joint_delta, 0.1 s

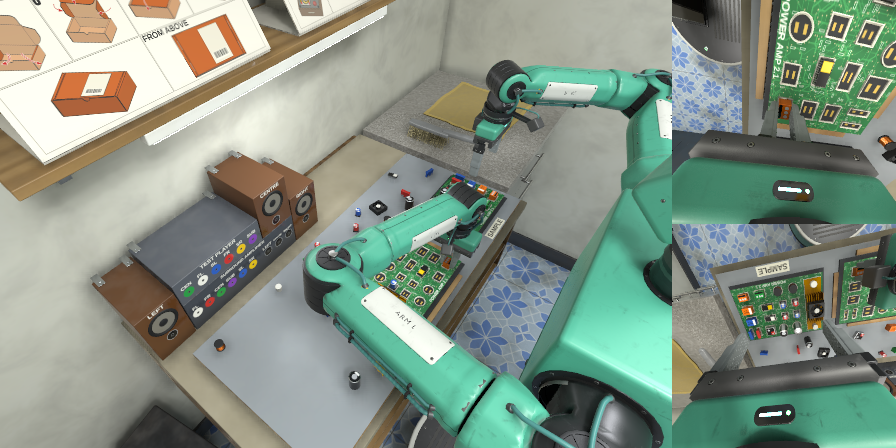R joints 105 79 -89 126 -79 100 -132, 422 -380 238, 1 0 -100, 0 100 0, 110. L joints 86 -7 -99 98 -96 82 -164, 384 -179 55, 0 0 -100, 100 0 0, 17. Torso joints 648. Base. Camera 199 467 867, 45 -52 -73, -78 -62 -4

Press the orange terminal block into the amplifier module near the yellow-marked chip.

R502499501496503503499500 L497501495499498497500484 T498 B500500500
